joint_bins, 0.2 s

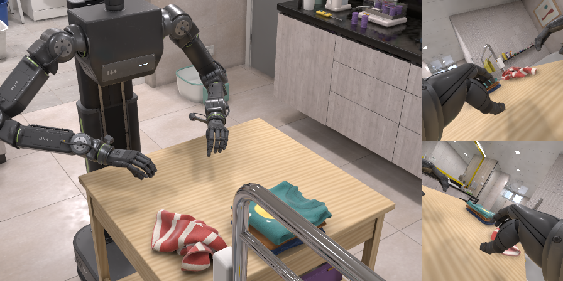R joints 8 56 -39 121 6 -13 53, 467 -127 905, 43 49 -76, 70 35 62, 48, tips 12 10 105, 18 70 105, 3 71 105, -10 71 103, -23 73 92. L joints -10 36 -21 123 21 -15 20, 453 107 895, 52 -49 -70, -70 23 -68, 49, tips 12 -8 104, 18 -70 105, 3 -71 105, -11 -71 102, -23 -72 92. Torso joints 737. Base. Camera 1674 -685 1776, -73 47 -50, 55 84 -1

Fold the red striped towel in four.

181 140 83 120 157 126 113 149 128 128 128 127 128 128 129 128 128 128 128 128 128 127 128 133 116 125 125 120 123 124 148 128 128 128 128 129 128 128 129 128 128 130 128 128 129 128 128 128 128 128
